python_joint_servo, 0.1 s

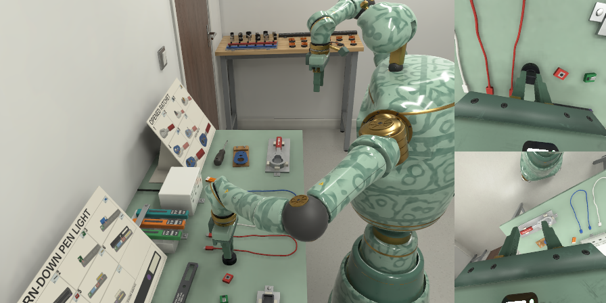R joints 145 49 -107 131 -86 104 -137, 310 -182 320, 0 0 -100, 0 100 0, 46. L joints 82 72 -94 103 108 -88 68, 428 406 38, -1 -1 -100, -17 99 0, 18. Torso joints 344. Base. Camera 42 1141 875, 38 -77 -52, -92 -40 -8
right.servo_j([2.537, 0.847, -1.871, 2.282, -1.494, 1.820, -2.384])
right.gripper.move(0.046)
left.servo_j([1.432, 1.255, -1.639, 1.794, 1.881, -1.537, 1.183])
left.gripper.move(0.018)
torso.move(0.344)
base.move(0.000, 0.000, 0.000)

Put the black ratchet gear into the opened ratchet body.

right.servo_j([2.538, 0.849, -1.871, 2.284, -1.494, 1.820, -2.384])
left.servo_j([1.469, 1.271, -1.626, 1.823, 1.924, -1.596, 1.213])
left.gripper.move(0.000)
